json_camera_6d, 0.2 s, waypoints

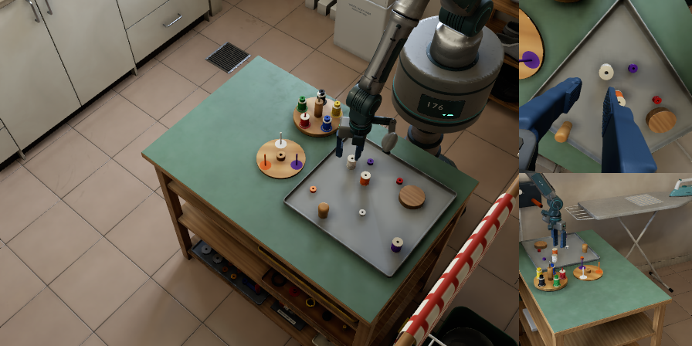R 300 -59 1754, 4 57 82, 98 14 -15, 39. Base. Camera 2331, -4 -58 -81
{"arm": {"position": [0.300, -0.059, 1.754], "rotation": [0.195, -0.808, 0.556, 0.980, 0.136, -0.146], "gripper": 0.039}, "base": [0.000, 0.000, 0.000]}

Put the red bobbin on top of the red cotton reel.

{"arm": {"position": [0.356, -0.048, 1.746], "rotation": [0.079, -0.819, 0.568, 0.996, 0.038, -0.083], "gripper": 0.039}, "base": [0.000, 0.000, 0.000]}
